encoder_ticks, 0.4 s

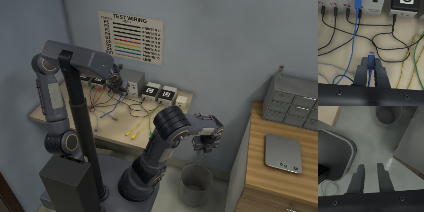R joints 28 -9 -10 125 -8 48 -66, 275 -384 135, 18 10 -98, 49 -87 0, 22. L joints -2 26 22 104 -53 47 52, 517 121 167, 42 0 -91, 0 -100 0, 11. Torso joints 516. Base. Camera -547 -414 1116, 72 21 -66, 31 -95 3
2371,1941,1931,3468,1958,2594,1299,22,2027,2339,2304,3232,1443,2580,2645,11,516,0,0,2048

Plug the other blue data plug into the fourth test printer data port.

2371,1941,1931,3467,1957,2594,1300,22,1956,2431,2286,3159,1409,2601,2707,0,516,0,0,2048
